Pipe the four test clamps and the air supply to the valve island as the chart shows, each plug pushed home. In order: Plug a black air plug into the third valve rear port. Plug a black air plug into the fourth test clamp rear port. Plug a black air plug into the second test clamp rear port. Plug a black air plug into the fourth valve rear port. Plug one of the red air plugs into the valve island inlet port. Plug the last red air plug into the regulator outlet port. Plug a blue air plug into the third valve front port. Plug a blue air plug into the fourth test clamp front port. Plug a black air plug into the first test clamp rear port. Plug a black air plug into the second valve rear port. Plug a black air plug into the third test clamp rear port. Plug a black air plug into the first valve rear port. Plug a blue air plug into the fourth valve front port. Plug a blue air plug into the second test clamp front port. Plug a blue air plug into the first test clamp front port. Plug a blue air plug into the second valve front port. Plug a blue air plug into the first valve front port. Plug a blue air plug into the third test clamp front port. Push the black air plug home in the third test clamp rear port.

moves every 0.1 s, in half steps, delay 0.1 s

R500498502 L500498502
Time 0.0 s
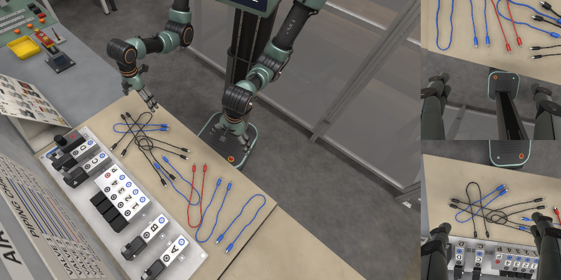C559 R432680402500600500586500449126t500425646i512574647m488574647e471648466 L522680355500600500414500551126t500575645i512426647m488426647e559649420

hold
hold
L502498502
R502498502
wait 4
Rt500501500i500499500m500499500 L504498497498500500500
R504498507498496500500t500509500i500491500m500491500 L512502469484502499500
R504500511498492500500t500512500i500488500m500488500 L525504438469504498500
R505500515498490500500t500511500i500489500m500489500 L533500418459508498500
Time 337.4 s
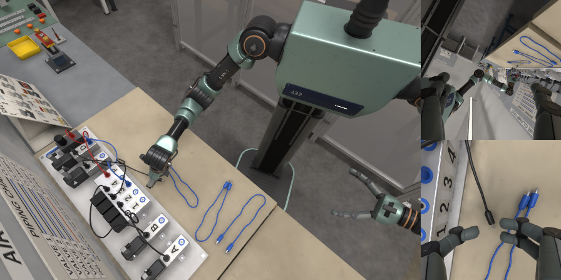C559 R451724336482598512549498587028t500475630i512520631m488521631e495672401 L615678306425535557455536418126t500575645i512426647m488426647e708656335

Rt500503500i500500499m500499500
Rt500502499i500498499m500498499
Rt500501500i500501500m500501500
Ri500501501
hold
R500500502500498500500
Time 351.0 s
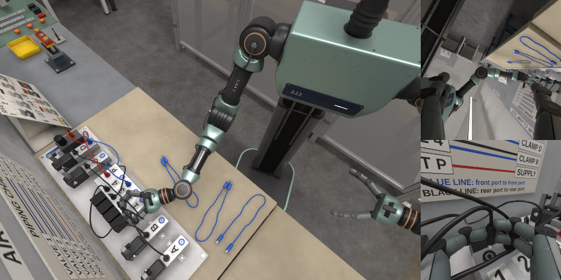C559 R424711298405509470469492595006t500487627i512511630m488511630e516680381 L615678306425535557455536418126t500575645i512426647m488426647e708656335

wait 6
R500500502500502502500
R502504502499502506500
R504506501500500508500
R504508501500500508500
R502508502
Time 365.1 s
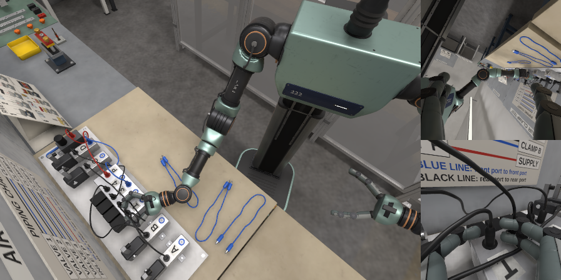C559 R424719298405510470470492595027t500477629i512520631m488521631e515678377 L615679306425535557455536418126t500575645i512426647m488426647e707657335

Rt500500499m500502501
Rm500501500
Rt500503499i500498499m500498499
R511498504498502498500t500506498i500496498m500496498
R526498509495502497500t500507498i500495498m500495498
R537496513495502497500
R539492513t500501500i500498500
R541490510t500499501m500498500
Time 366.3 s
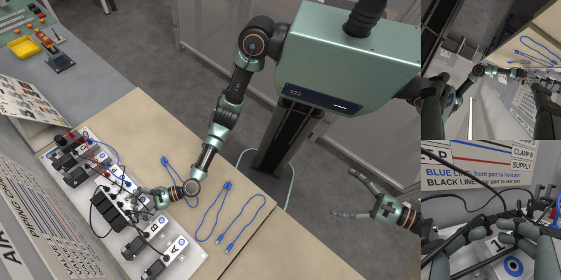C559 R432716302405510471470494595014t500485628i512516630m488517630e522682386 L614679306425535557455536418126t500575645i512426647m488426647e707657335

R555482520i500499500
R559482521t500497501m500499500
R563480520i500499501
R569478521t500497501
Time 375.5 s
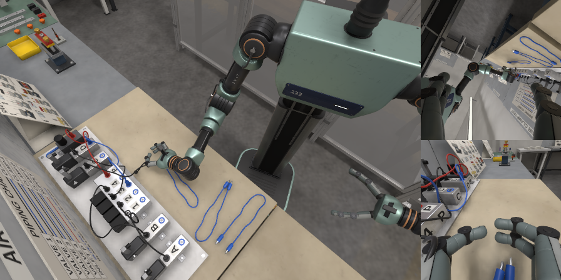C559 R440721363425541552556500583010t500486629i512513630m488513631e517682404 L615679306425534557455536418126t500575645i512426647m488426647e707657335

hold
R503500506
R506500509
R506500511
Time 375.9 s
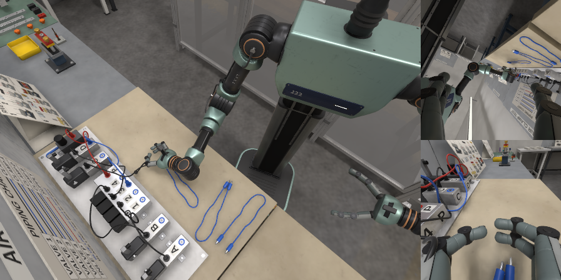C559 R440721363425541552556500583010t500486629i512513630m488513631e517682404 L615679306425534557455536418126t500575645i512426647m488426647e707657335

R506500511
R506500511
R506500511
R507500513
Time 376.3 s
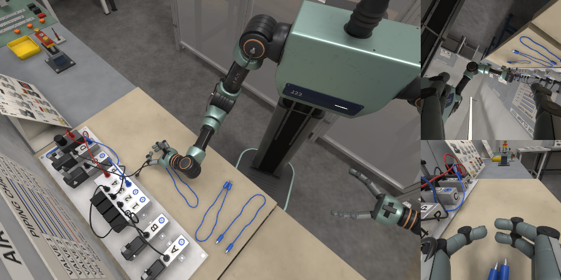C559 R441721365425541551556500583010t500486629i512513630m488513631e518682406 L615679306425534557455536418126t500575645i512426647m488426647e707657335

R507500513
R506500511
R508500511
R508500511
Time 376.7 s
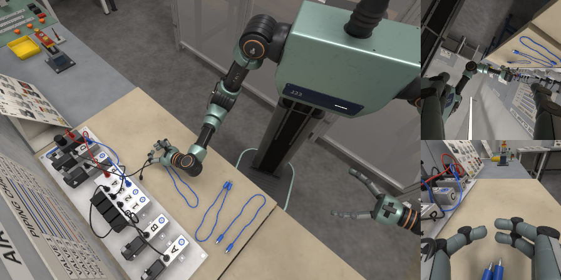C559 R443721367425541551556500583010t500486629i512513630m488513631e519682408 L615679306425534557455536418126t500575645i512426647m488426647e707657335

R507500513
R506498511
R506500511
R506500511
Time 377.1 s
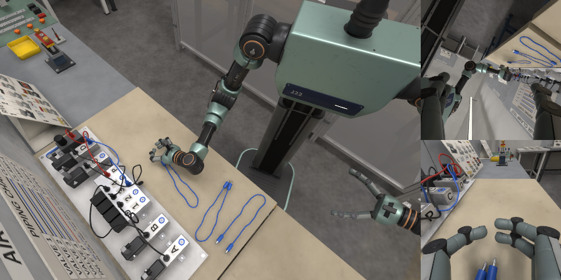C559 R444722369425541551556500583010t500486629i512513630m488513631e520682410 L615679306425534557455536418126t500575645i512426647m488426647e707657335

R506500511
R506500511
R508500511
R506500511
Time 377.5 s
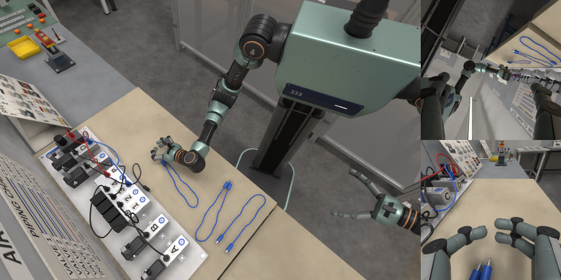C559 R445722371425541551556500583010t500486629i512513630m488513631e521682412 L615679306425534557455536418126t500575645i512426647m488426647e707657335

R506500511
R507500513
R506500511
hold
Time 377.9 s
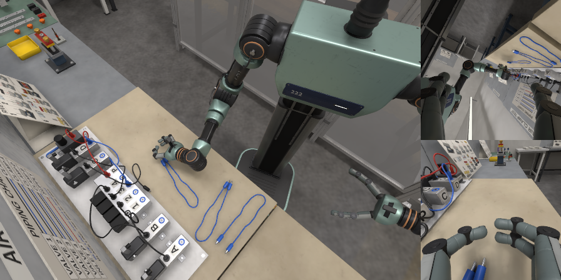C559 R447722373425541552556500583010t500486629i512513630m488513631e521682415 L615679306425534557455536418126t500575645i512426647m488426647e707657335

hold
R500498502
hold
R498496502500500502500t500496500i500504500m500504500
R490478502504500509500t500487500i500512500m500513499
R478456500508498521500t500480502i500520503m500520503
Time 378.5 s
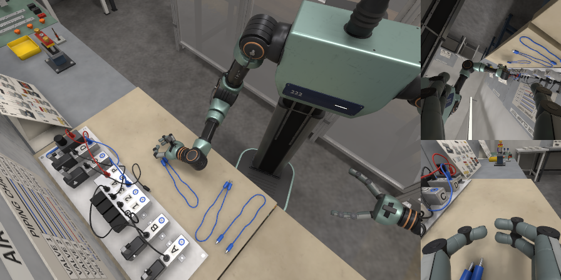C559 R447722374425540552556500583011t500485629i512514630m488514631e522682415 L615679305425534557455536418126t500575645i512426647m488426647e707657335

R469436500512496530500t500480508i500525514m500525514
R467422498515496536500t500476515i500523514m500522514
R471410496516496540500t500474513i500528511m500528511
R474400493517496546500t500471507i500523504m500523504
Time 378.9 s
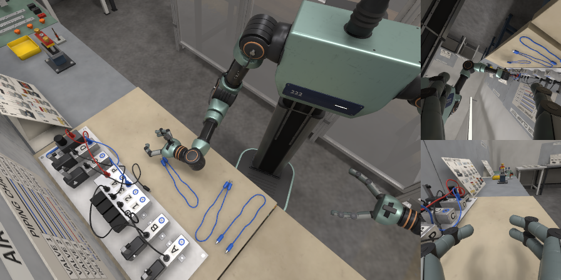C559 R441710373418521552554504584062t500461638i512540642m488540642e520682414 L615679306425534557455536418126t500575645i512426647m488426647e707657335

R482398489517496546500t500479502i500517502m500517502
R487396488519496547500i500512500m500512500
R495396485519496547500
R505398483520496549500
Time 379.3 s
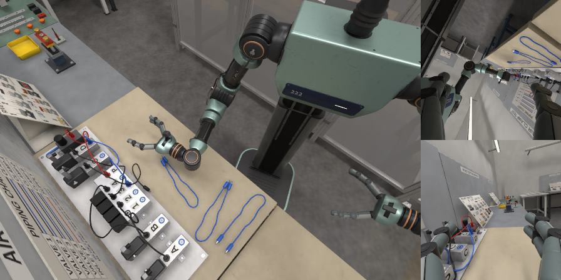C559 R437687371415487551550510586115t500432646i512565647m488564647e518681413 L615679306425534557455536418126t500575645i512426647m488426647e707657335

R515400481519498547500t500499500
R522400477520498549500
R532400475520498551500
R540406474520498551500
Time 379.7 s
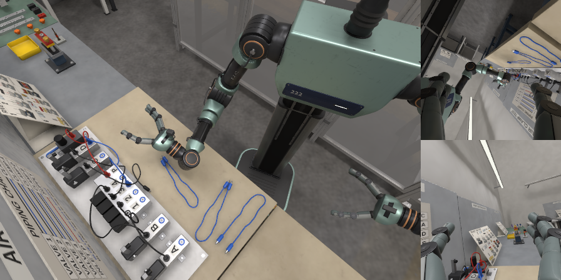C559 R440665366424453545544514589120t500431646i512568647m488568647e515681412 L615679306425534557455536418126t500575645i512426647m488426647e707657335

R547412470520500551500
R555418467521500553500
R563426467521500553500
R571430466521500555500
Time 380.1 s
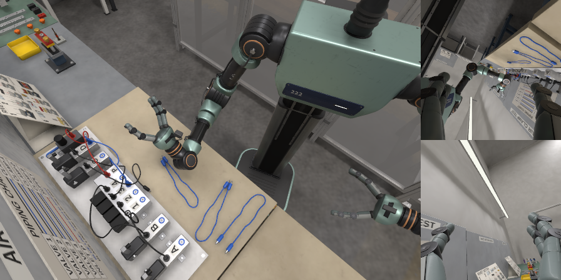C559 R450646359447423535538516591120t500431646i512568647m488568647e513680411 L615679306425534557455536418126t500575645i512426647m488426647e707657335

R576440463519500555500
R580452462519500555500
R586462461519502557500
R588474460521502557500
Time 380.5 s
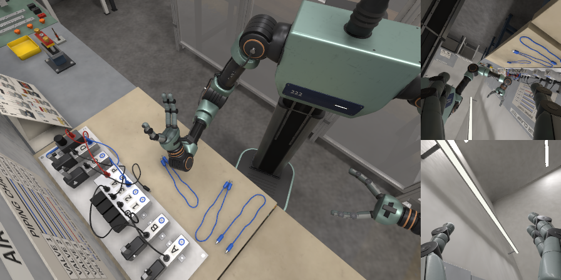C559 R467633351482404523531517594120t500431646i512568647m488568647e510679409 L615679306425535557455536418126t500575645i512426647m488426647e707657335

R590486460521502557500
R592498458520502559500
R594510457520502561500
R590522458521504563500
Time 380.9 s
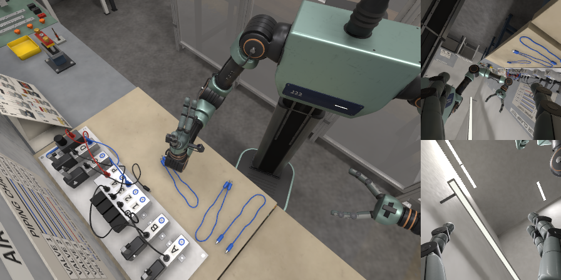C559 R487630341522403509526515595120t500431646i512568647m488568647e507678408 L615679306425535557455536418126t500575645i512426647m488426647e707657335

R584536461521504563500
R580550462521504563500
R570562464522504561500
R561572468523504563500
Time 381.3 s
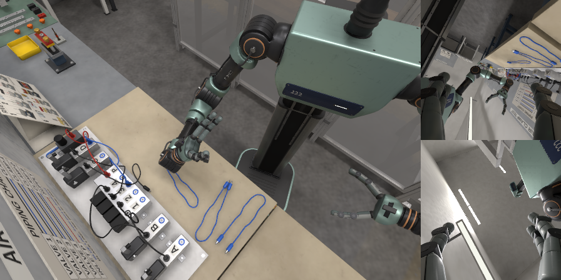C559 R506638332562422495522512597120t500431646i512568647m488568647e503677407 L615679306425535557455536418126t500575645i512426647m488426647e707657335

R551582470521504565500
R539588472521502563500
R526592477520504561500
R515596481520504561500
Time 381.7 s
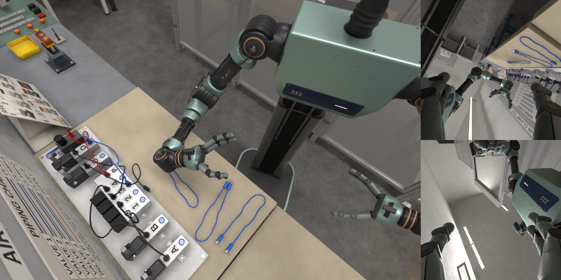C559 R518656325589458484520507598120t500431646i512568647m488568647e500675405 L615679306425535557455536418126t500575645i512426647m488426647e707657335

R501600485521504563500
R488600490520504561500
R476596494520504559500
R467596498520502559500
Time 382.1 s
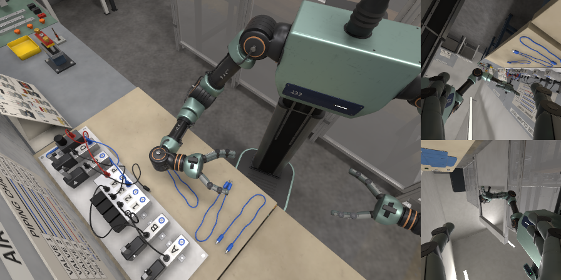C559 R518678321598502479521502598120t500431646i512568647m488568647e497673405 L615679306425535557455536418126t500575645i512426647m488426647e707657335

R454592503519502557500
R444584507519504555500
R435580511519504555500
R429570514519504553500
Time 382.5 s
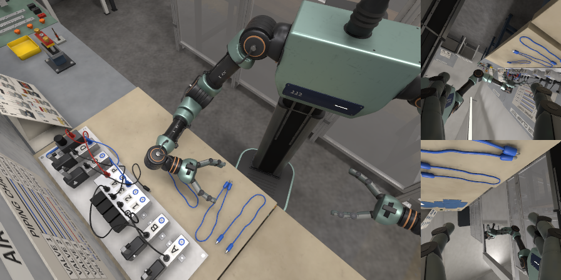C559 R509698321588544480523497597120t500431646i512568647m488568647e494671403 L615679306425535557455536418126t500575645i512426647m488426647e707657335

R420564518519504555500
R416556520519504553500
R415544523518504549500
R409538526520504549500
